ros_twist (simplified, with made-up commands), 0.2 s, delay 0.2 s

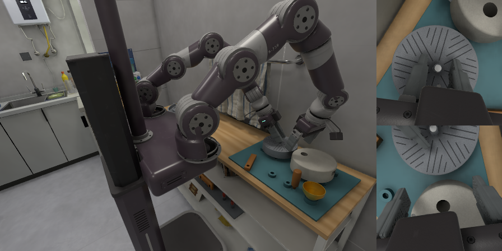R 467 -269 109, 4 31 -95, 99 -16 -1, 91. L 486 -181 87, 20 -53 -82, -94 -35 0, 32. Base. Camera -171 -569 529, 43 78 -45, 85 -52 -11

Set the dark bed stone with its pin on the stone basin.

right_twist: {linear: {x: 0.008, y: 0.008, z: -0.039}, angular: {x: 0.00, y: 0.00, z: 0.00}}
right_gripper: {position: 0.091}
left_twist: {linear: {x: -0.055, y: 0.128, z: 0.011}, angular: {x: 0.00, y: 0.00, z: 0.11}}
left_gripper: {position: 0.074}
cmd_vel: {linear: {x: 0.000, y: 0.000}, angular: {z: 0.00}}
